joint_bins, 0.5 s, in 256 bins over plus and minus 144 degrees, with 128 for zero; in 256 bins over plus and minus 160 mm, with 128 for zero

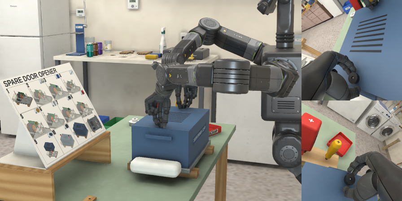R joints 115 8 -115 91 -62 106 7, 398 -81 199, 0 0 -100, -39 -92 0, 34, tips 15 22 124, 23 71 125, 6 71 126, -10 40 66, -21 39 60. L joints 118 67 -117 118 102 -47 -7, 421 220 199, 0 0 -100, -60 80 1, 34, tips 15 -22 124, 24 -71 125, 7 -71 125, -10 -40 66, -21 -39 60. Torso joints 297. Base. Camera 59 1720 630, 25 -94 -22, -97 -26 0

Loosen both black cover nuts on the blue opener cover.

126 133 126 121 146 121 158 90 128 128 128 128 128 128 128 128 128 128 128 128 128 128 128 118 118 138 110 151 104 74 91 128 128 128 128 128 128 128 128 128 128 128 128 128 128 128 128 128 128 128
